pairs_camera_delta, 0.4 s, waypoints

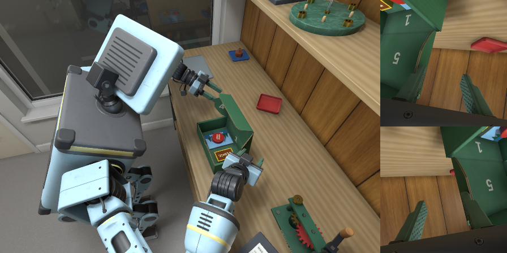R 216 106 739, 55 -27 79, -80 -44 41, 55. L 121 -141 947, 85 50 14, 34 -74 59, 55. Base. Camera 816, -4 -64 -77

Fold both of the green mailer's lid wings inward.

R: position x=+5 y=-7 z=+7 rotation rx=+0.9 ry=-10.9 rz=-16.1 grip=+1 | L: position x=+10 y=+6 z=-2 rotation rx=+0.4 ry=+14.6 rz=+13.3 grip=+1 | base forward=+0 left=+0 turn_left=+0.0
